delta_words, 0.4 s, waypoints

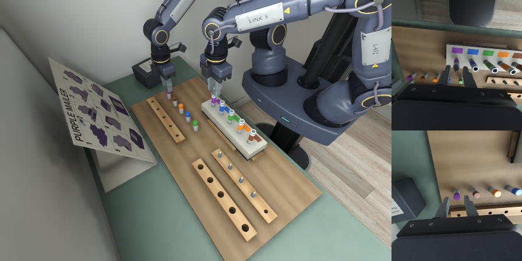R -141 527 629, 0 100 0, 55 0 -84, 36. L 48 465 526, 0 100 0, 54 0 -84, 30. Camera 611, -3 80 60, 100 4 0

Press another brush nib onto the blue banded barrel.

R right 0 tipaway 0 L right 10 up 40 near 30 tipaway 0
